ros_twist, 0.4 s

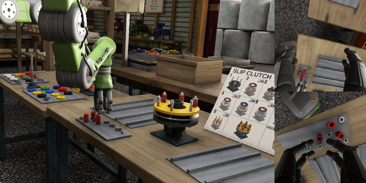R 477 -36 893, 1 0 -100, 62 78 0, 33, tips 18 -25 146, 18 25 147, -18 25 146, -18 -25 147. L 659 280 1034, 0 0 -100, 99 -13 0, 126, tips 19 74 147, 18 -74 147, -18 -74 146, -18 74 147. Base. Camera -482 -799 1250, 83 52 -22, 54 -84 6

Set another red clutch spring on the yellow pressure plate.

right_twist: {linear: {x: 0.003, y: -0.005, z: -0.003}, angular: {x: 0.00, y: 0.00, z: 0.00}}
right_gripper: {position: 0.034}
right_thumb: {thumb_x: 0.000, thumb_y: 0.000, thumb_z: 0.000}
right_index: {index_x: 0.000, index_y: 0.000, index_z: 0.000}
right_middle: {middle_x: 0.000, middle_y: 0.000, middle_z: 0.000}
right_ring: {ring_x: 0.000, ring_y: 0.000, ring_z: 0.000}
left_twist: {linear: {x: -0.001, y: -0.002, z: 0.001}, angular: {x: 0.00, y: 0.00, z: 0.00}}
left_gripper: {position: 0.126}
left_thumb: {thumb_x: 0.000, thumb_y: 0.000, thumb_z: 0.000}
left_index: {index_x: 0.000, index_y: 0.000, index_z: 0.000}
left_middle: {middle_x: 0.000, middle_y: 0.000, middle_z: 0.000}
left_ring: {ring_x: 0.000, ring_y: 0.000, ring_z: 0.000}
cmd_vel: {linear: {x: 0.000, y: 0.000}, angular: {z: 0.000}}
